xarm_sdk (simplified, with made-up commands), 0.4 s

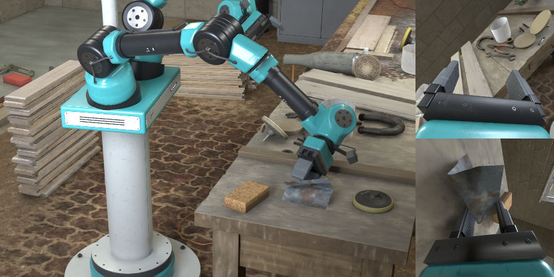R 686 -632 39, -38 -71 -59, -28 -52 81, 45. L 508 46 212, 77 -57 -28, -59 -49 -64, 94. Camera 777 -2198 846, -19 89 -41, 98 21 0
right.set_servo_cartesian([685.6, -631.6, 39.5, 126.0, 0.0, -28.3])
right.set_gripper_position(406)
left.set_servo_cartesian([508.1, 46.0, 211.8, -113.5, -45.6, -109.1])
left.set_gripper_position(850)

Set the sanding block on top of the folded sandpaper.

right.set_servo_cartesian([689.7, -623.9, 51.9, 132.7, 0.1, -28.3])
right.set_gripper_position(850)
left.set_servo_cartesian([508.2, 46.0, 211.8, -113.6, -45.6, -109.1])
